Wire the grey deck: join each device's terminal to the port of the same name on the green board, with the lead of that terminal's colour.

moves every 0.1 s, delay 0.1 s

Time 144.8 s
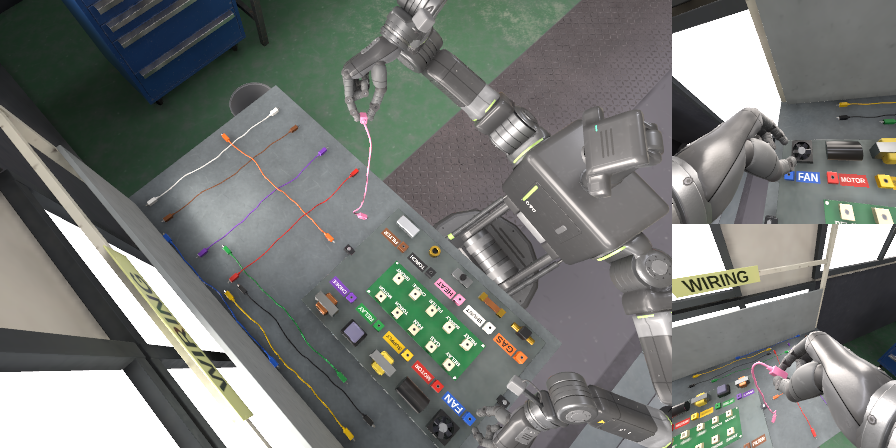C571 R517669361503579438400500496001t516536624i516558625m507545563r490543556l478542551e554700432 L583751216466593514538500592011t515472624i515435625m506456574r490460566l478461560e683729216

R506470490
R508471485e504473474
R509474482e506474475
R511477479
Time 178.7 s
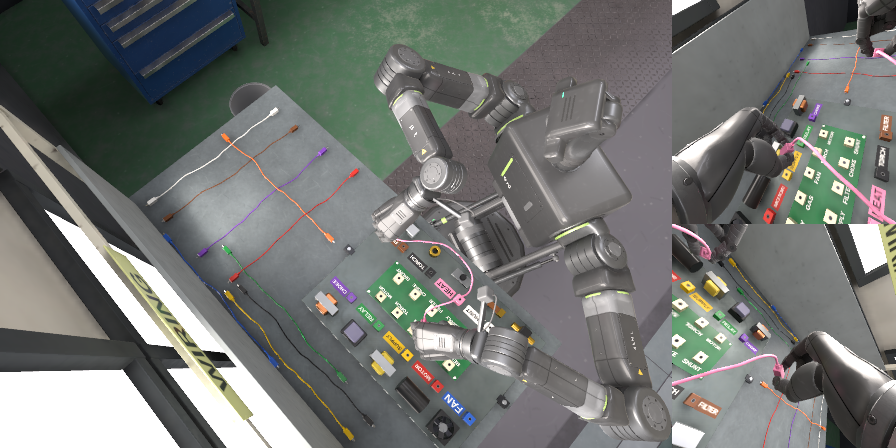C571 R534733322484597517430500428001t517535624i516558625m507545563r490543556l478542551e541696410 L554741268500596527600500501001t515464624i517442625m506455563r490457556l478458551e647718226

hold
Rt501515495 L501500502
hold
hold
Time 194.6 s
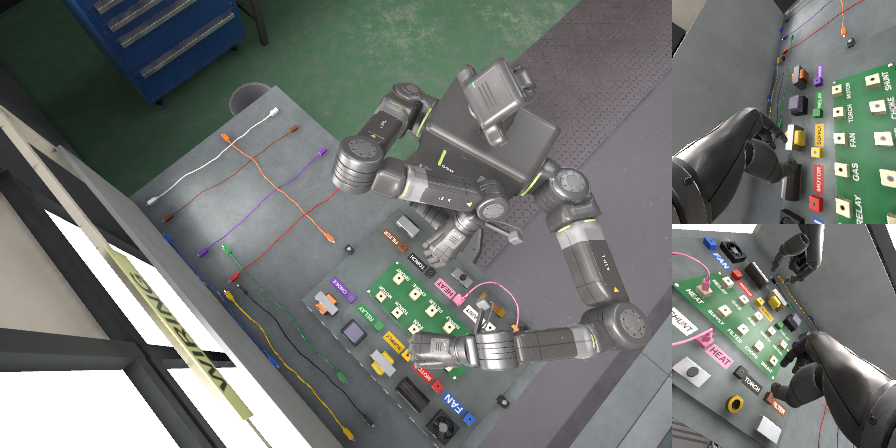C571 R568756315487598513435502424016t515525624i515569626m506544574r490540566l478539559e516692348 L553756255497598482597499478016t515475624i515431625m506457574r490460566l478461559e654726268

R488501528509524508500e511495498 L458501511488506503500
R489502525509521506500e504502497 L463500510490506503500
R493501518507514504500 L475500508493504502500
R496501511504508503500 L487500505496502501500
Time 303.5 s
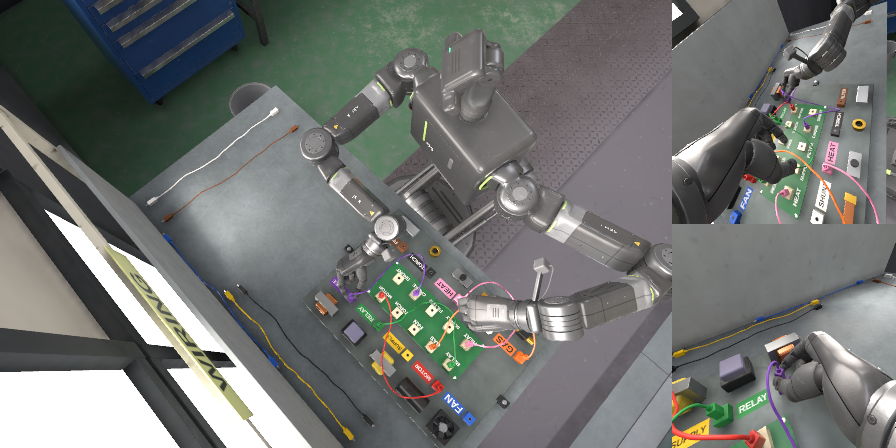C571 R513782292503570429400498494001t517535624i516557625m507545563r490543556l478542551e492752392 L585746280501599517600500494016t515475624i515431625m506457574r490460566l479461560e680717295

R500503501500486500500 L501500501
R500502501500490500500
hold
hold
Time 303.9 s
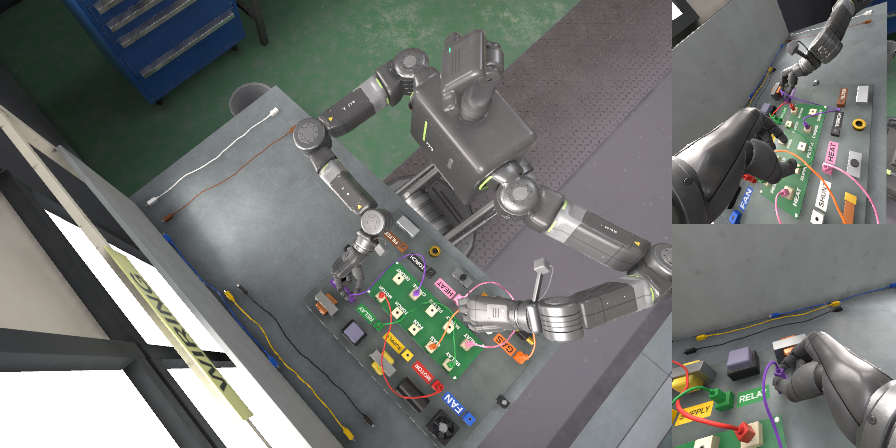C571 R513782292517570431403498475001t517535624i516557625m507545563r490543556l478542551e488750398 L585746280501599517600500494016t515475624i515431625m506457574r490460566l479461560e680717295

R501502502501499500500
hold
hold
hold
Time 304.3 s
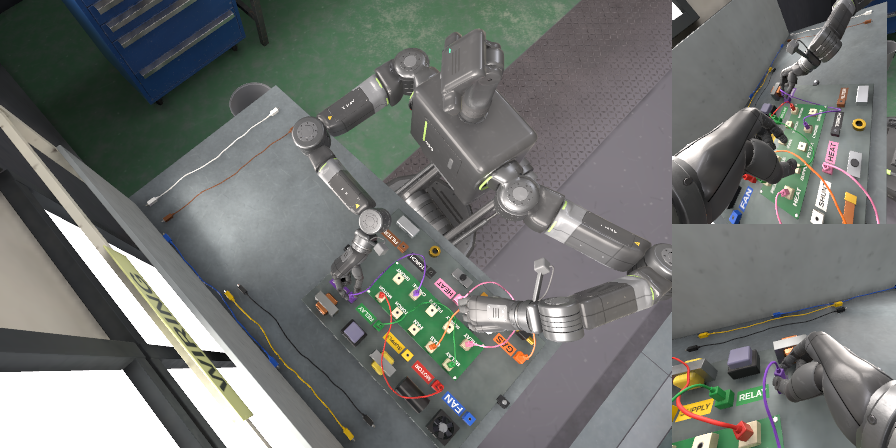C571 R513782292518571431404498473001t517535624i516557625m507545563r490543556l478542551e487750399 L585746280501599517600500494016t515475624i515431625m506457574r490460566l479461560e680717295

R501501501t499512496i502488496
R501500501t500504499i501496499
Rt500499500i500501500
Ri500501500
Rt500498500i499502500
R500499501t500498500i499502500
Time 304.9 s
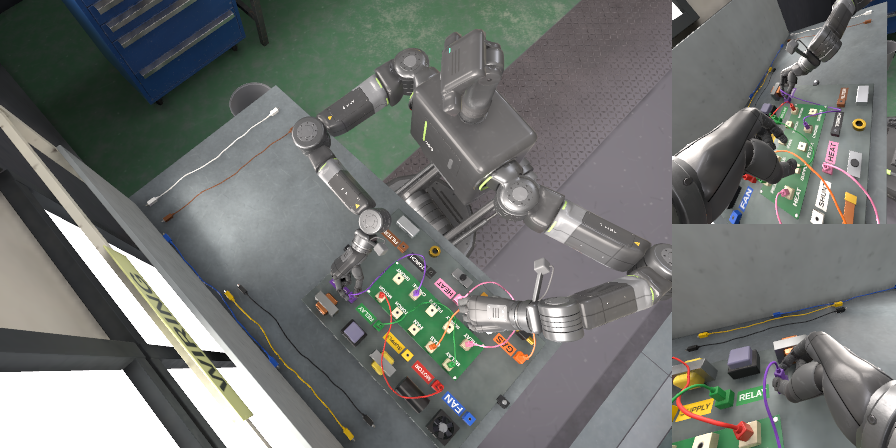C571 R513782292518571432404498473004t516533624i516560626m507545563r490543556l478542551e487750399 L585746280501599517600500494016t515475624i515431625m506457574r490460566l479461560e680717295

R500497501505500501500t500497500i499503500
R501495500512500503500m500500501r500499501l500499501e504481486
R502492498520500505500i500503500m500500504r500498504l500498503e510470475
R502491497526500507500t499499500m500499504l501497504e516466468
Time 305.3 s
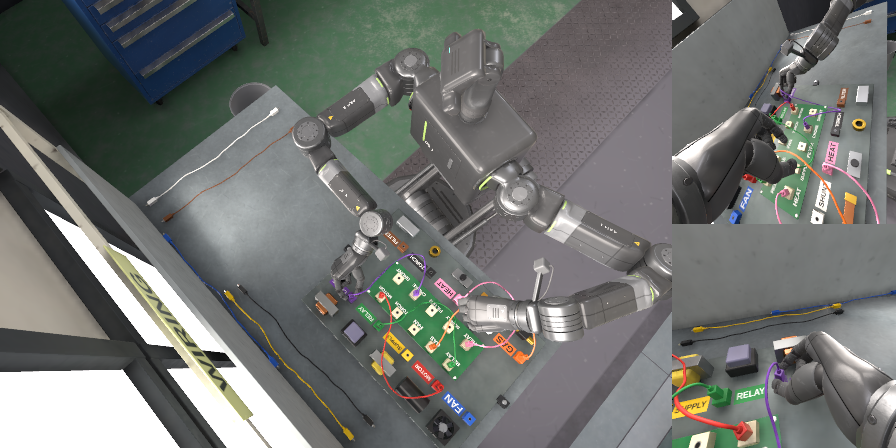C571 R513781292516578440404499473008t516530624i515562626m507545563r490542556l478542551e488747396 L585746280501599517600500494016t515475624i515431625m506457574r490460566l479461560e680717295

R503490497529500508500m500499508r500499507l501498506e523468465
R503491497528500507500r500499505e527473466
R502492498522500506500m500501504r500499504l500500503e525480473
R501496500514500504500m500500502r500500502l500500502
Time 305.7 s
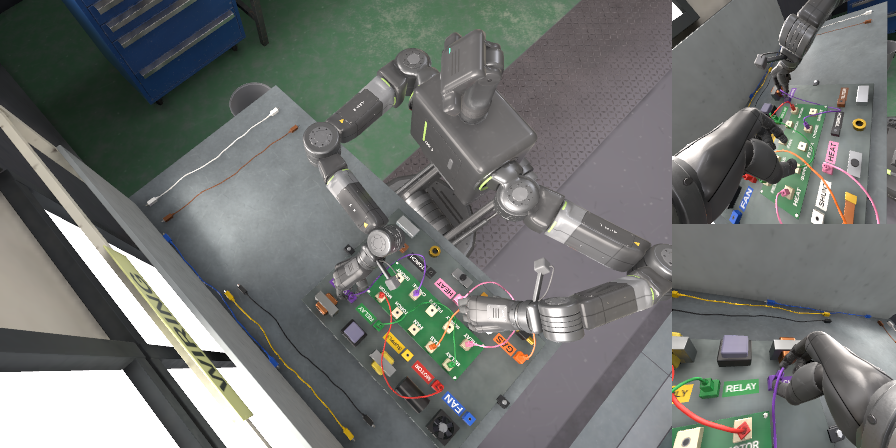C571 R514778291508596475404501473009t515530624i515564626m507543571r490540563l479539557e496733383 L585746280501599517600500495016t515475624i515431625m506457574r490460566l479461560e680717295

R501498501507500502500m499500502r500500502
Rl501500502
Rm500500502
Rm500500501
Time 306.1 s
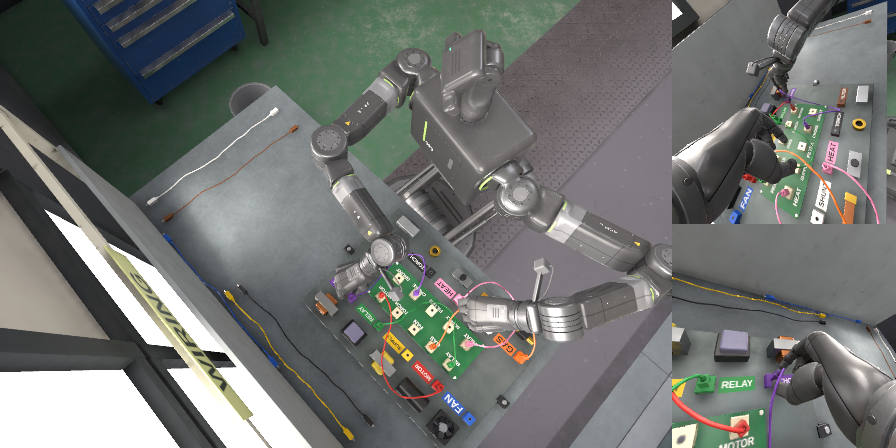C571 R514777292506599484404501473009t515530624i515564626m506543574r490540566l479539560e500730378 L585746280501599517600500494016t515475624i515431625m506457574r490460566l479461560e680717295

Rt500502500i500496500
Rt499504500i500494500
hold
R500500502499500501500t500504500i501494500
Rt500504500
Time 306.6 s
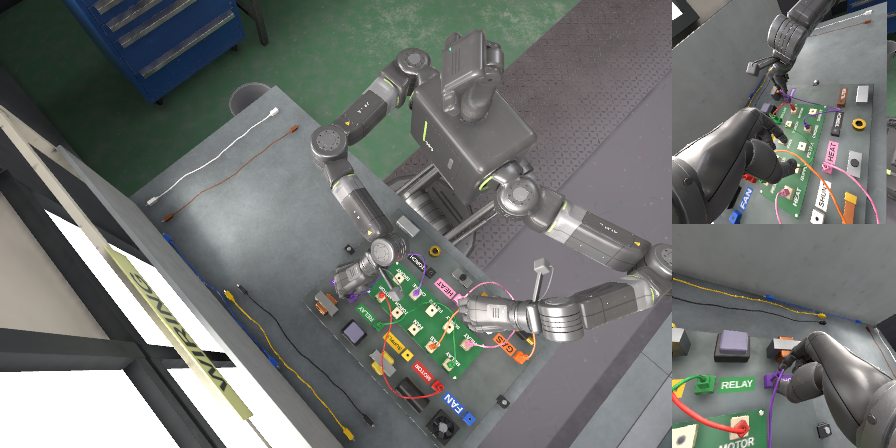C571 R514777291505599484404501473003t515533624i516559626m506543574r490540566l479539560e500730378 L585746280501599517600500494016t515475624i515431625m506457574r490460566l479461560e680717295

Rt500504500i500499499
Rt500501500i500496499
Rt501506498i501491497m500500499r500500499l500500499
Rt501507498i502490498m500500497r500500497l500500497
hold
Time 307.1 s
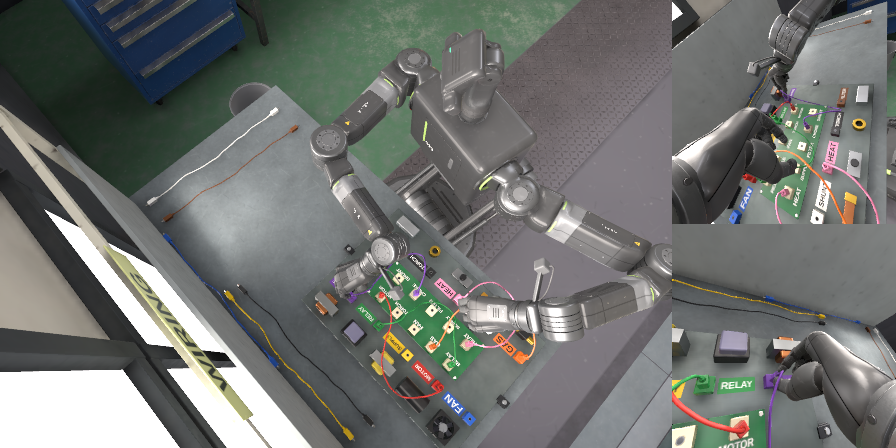C571 R514777292505598483404500473000t515535625i516556626m506543574r490540566l479539560e500730378 L585746280501599517600500495016t515475624i515431625m506457574r490460566l479461560e680717295

Ri501493498m500500497r500500497l500500497
Rt501509497i501491497m500500497r500500497l500500498
Rt500510497i501490496m500500497l501501498
Rt501512496i502489496m500500497r500500497l501501498
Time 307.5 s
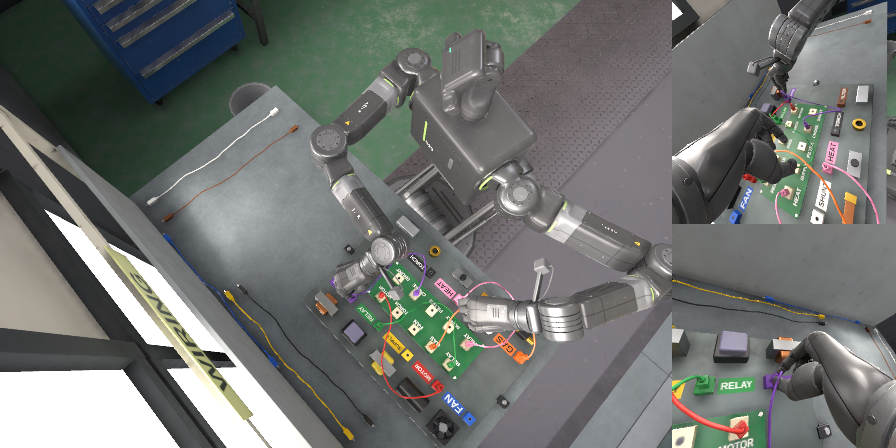C571 R513777292505598483404500473000t515536624i517553625m506544570r490540562l479539556e500730378 L585746280501599517600500495016t515475624i515431625m506457574r490460566l479461560e680717295

R501502502
R501503503t501513496i502488496m500500497r500501497l500500498
R501505503
R501508503i502488495m500500497l500501498
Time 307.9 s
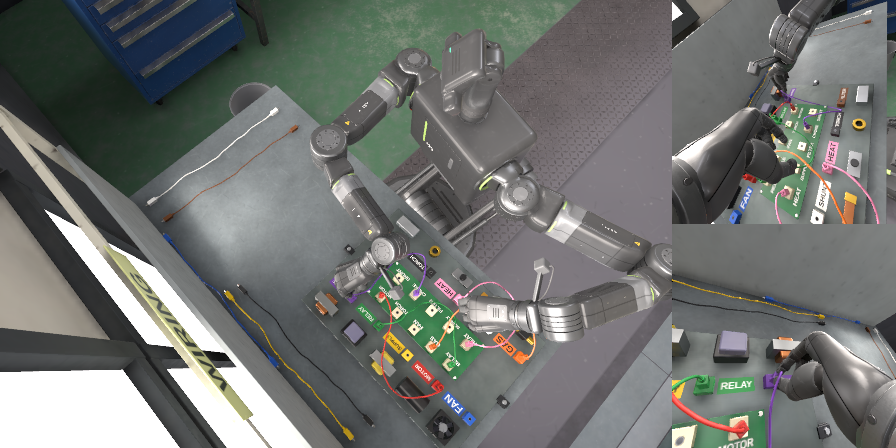C571 R514777292504598483404499473000t515536624i517552625m506544566r490541559l479540553e500730378 L585746280501599517600500494016t515475624i515431625m506457574r490460566l479461560e680717295

R501511503
R501513503t501514495i502488495m500501498r499501499
R501514503
R502515503m500501499r499501499l500501499
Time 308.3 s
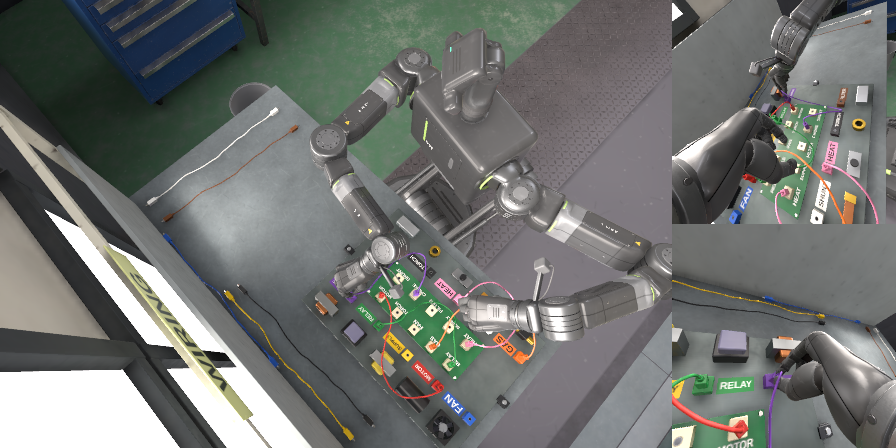C571 R513778292504598482404499473000t515537624i517550625m506544564r490541557l479541552e500731379 L585746280501599517600500494016t515475624i515431625m506457574r490460566l479461560e680717295

R502512502
hold
hold
R502508502t501511497i501492497r500501500
R501505502t501502499i500502500m500499504r500500502l500499501
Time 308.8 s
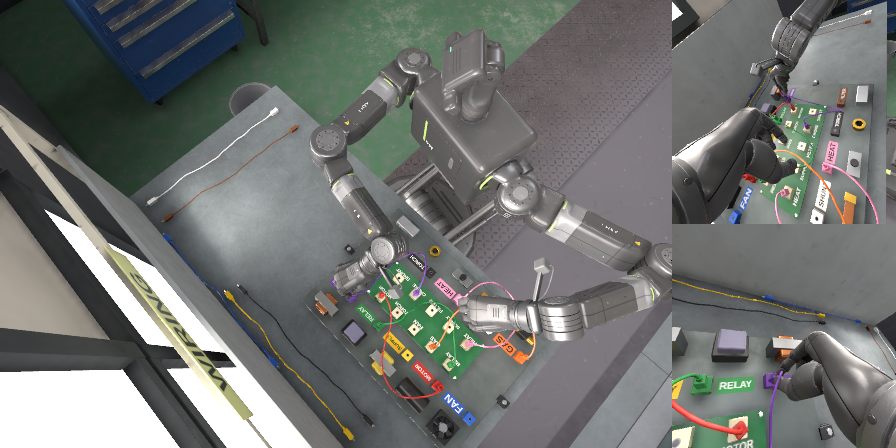C571 R513779292504598482404499473000t515537624i517550625m506545563r490542556l478542551e500731379 L585746280501599517600500494016t515475624i515431625m506457574r490460566l479461560e680717295

R500502502t500492500i498514501m500497507r500498506l501499504
R500500502t500489501i498518501m500499506r500498508l501498505
Rt500487501i498519501l500499504
R500499501t500492500m500500502r500500504
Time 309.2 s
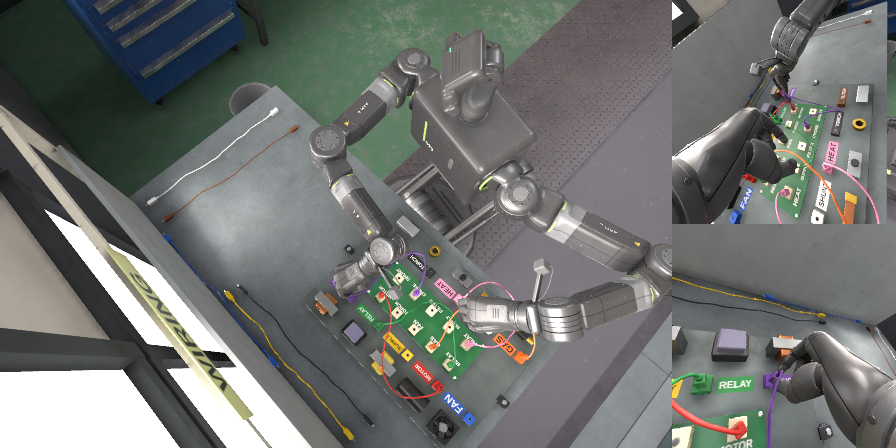C571 R513779292505598483404500473005t515531624i516560625m506543569r490540562l479541555e500731379 L585746280501598517600500494016t515475624i515431625m506457574r490460566l479461560e680717295

R501495502t500497500i500503500m500500502l500500502
R500489504i500499500m500500502 L499500501499500500500
R496477513t500501500m500500502r500500501e492487507 L490501499497498500500
R489468522501500501500m500500502l500500501e486479515 L480502497494496500500
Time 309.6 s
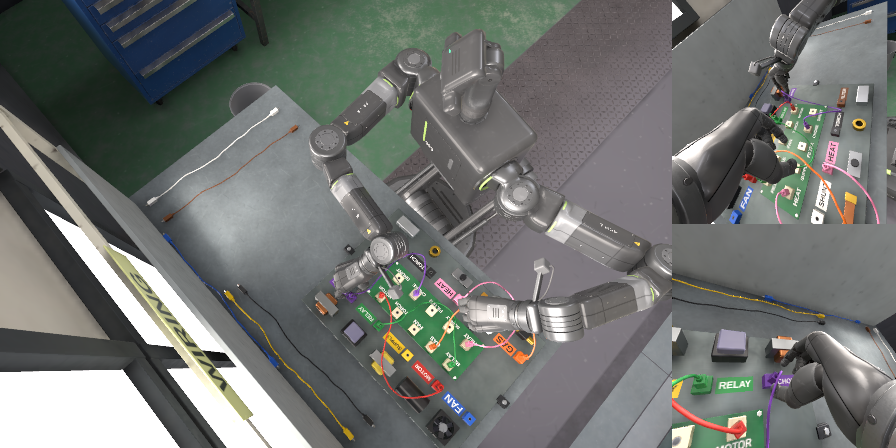C571 R513777292505598483404500472017t515524624i515570625m506543571r490540566l478540558e499730379 L585746280501599517600500495016t515475624i515431625m506457574r490460566l479461560e680717295

R478465529504499501500m500500502e483468521 L466504494490494500500
R469468531508498502500m500501502e483468525 L457505490487493500500
R459473529512497503500e486476522 L450507488485492499500
R454478526514496504500l501499501e489485518 L445508487484490499500
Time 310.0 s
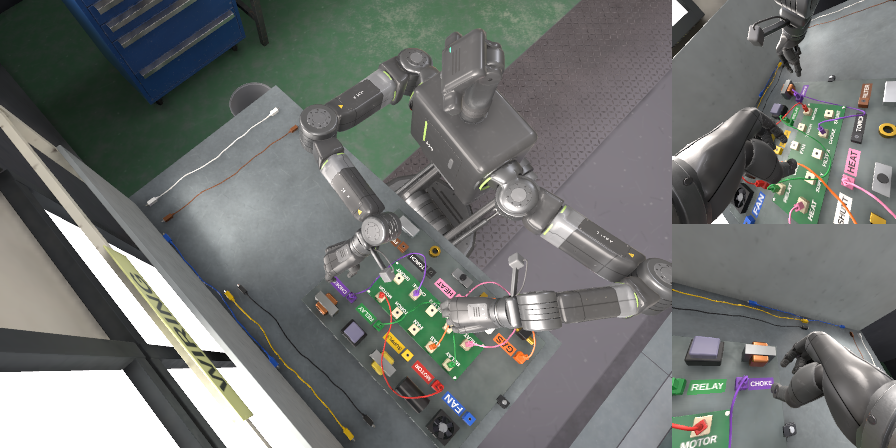C571 R505764303503599488404499471016t515525624i515569625m506543573r490540566l478540559e493718388 L572747277501600505600499502016t515475624i515431625m506457574r490460566l479461560e672718285

R450485524515495504500e491488516 L443507487483490499500
R448489524516495505500 L442507487483490499500
R447494524516495506500 L443505487483490498500e408538471
R448497523516495507500 L445506487483490497500e414525483
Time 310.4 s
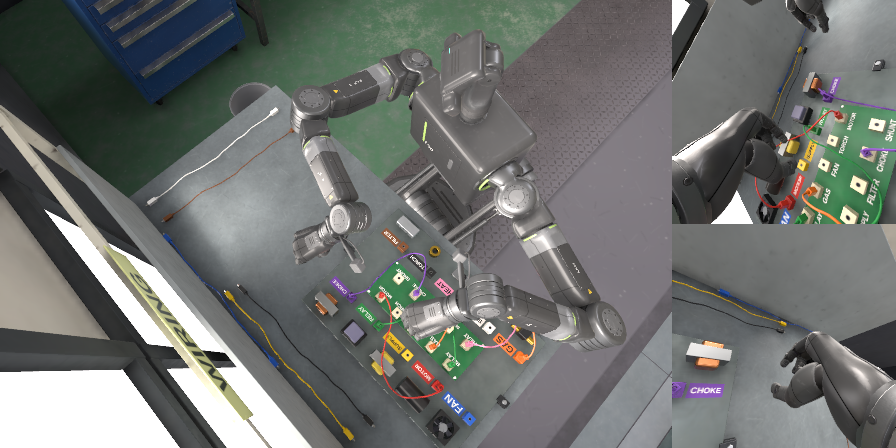C571 R485757313498600509406501465016t515525624i515569625m506544574r490540566l479539559e489712396 L549750270503599483599500515016t515475624i515431625m506457574r490460566l479461560e642735266

R452499521514496507500 L449505489484490496500e423515492
R457500519512496506500 L455505491486492496500
R471500514509497504500 L469503494490495497500
R484501509505498503500 L484502497494497498500
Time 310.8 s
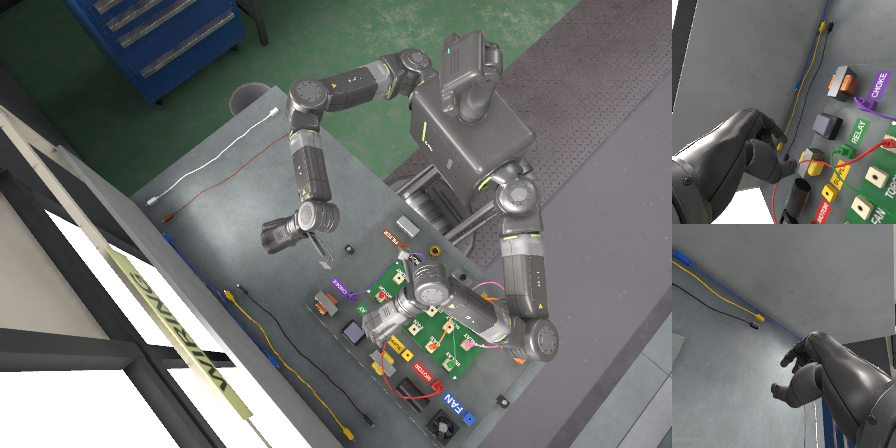C571 R464756323488595529409501460016t515525624i515569625m506544574r490540566l479539559e487710399 L528752265511593464596500528016t515475624i515431625m506457574r490460566l479461560e612742262

R495499504 L495500499
R499499502500500501500
L500500501
hold
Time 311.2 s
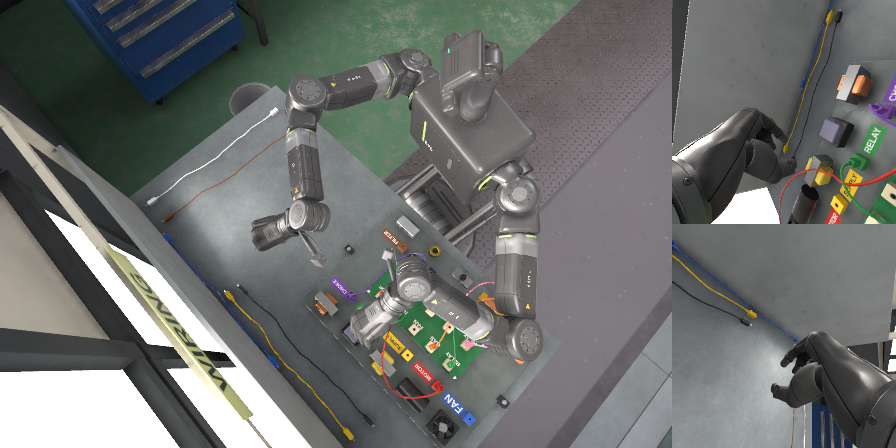C571 R460756325485593533409501458016t515525624i515569625m506544574r490540566l479539559e487710400 L524753263513591460595500531016t515475624i515431625m506457574r490460566l479461560e607742263

hold
hold
R502500502
R502501502
hold
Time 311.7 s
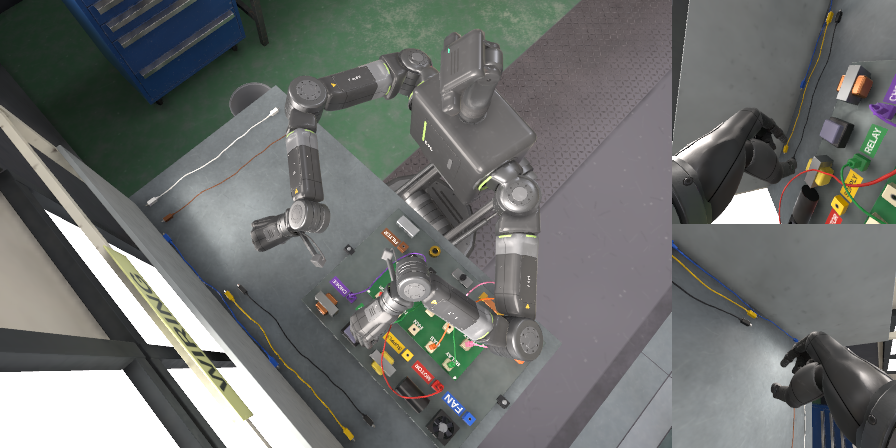C571 R460756325485593533409501458016t515525624i515569625m506544574r490540566l479539559e487710400 L524753263513591460595500531016t515475624i515431625m506457574r490460566l479461560e607742263

hold
hold
B500501501
B499507511
B497518528
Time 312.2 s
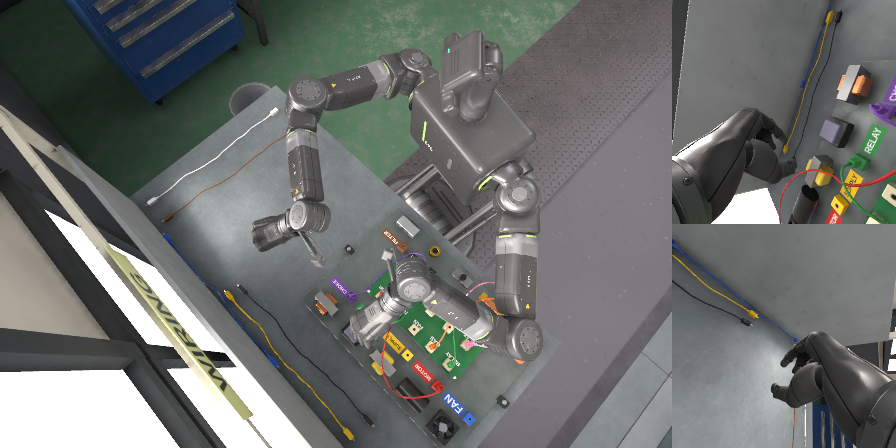C571 R460756325485593533409501458016t515525624i515569625m506544574r490540566l479539559e487710400 L524753263513591460595500531016t515475624i515431625m506457574r490460566l479461560e607742262

B494530547
L505500498500500501500 B493537557
B493537557
B494531548
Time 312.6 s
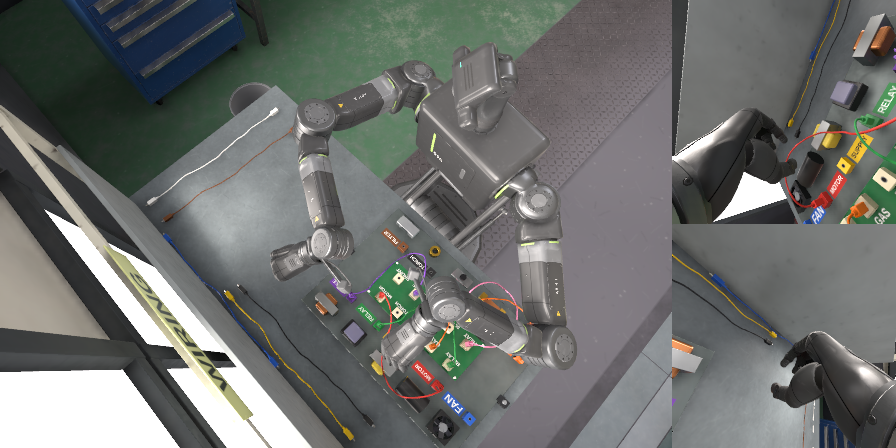C571 R476756302482593531414501448016t515525624i515569625m506544574r490540566l479539559e494710380 L547753248518591461591500542016t515475624i515431625m506457574r490460566l479461560e629742257

L498499503 B496520531
hold
hold
hold
